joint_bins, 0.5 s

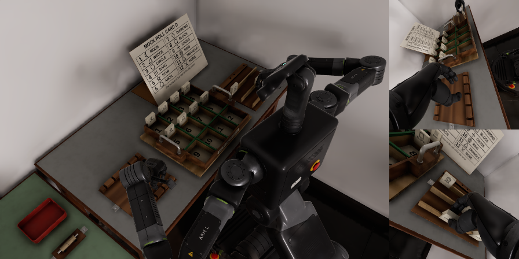R joints 90 95 -102 122 67 -41 24, 387 -395 57, 0 0 -100, 98 20 0, 11, tips 15 33 124, 23 59 124, 6 58 126, -10 40 58, -21 40 53. L joints 103 113 -89 134 116 -68 -39, 255 347 165, 1 0 -100, -54 84 0, 30, tips 15 -25 124, 24 -70 125, 7 -69 125, -10 -41 66, -22 -39 60. Torso joints 252. Base. Camera -261 634 1150, 48 -42 -77, -66 -75 1

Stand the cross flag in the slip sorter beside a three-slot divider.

149 120 172 141 162 70 132 0 128 128 128 128 128 128 128 128 128 127 129 128 128 128 128 128 127 128 128 128 128 128 80 128 128 128 128 128 128 128 128 128 128 128 128 128 128 128 128 128 128 128
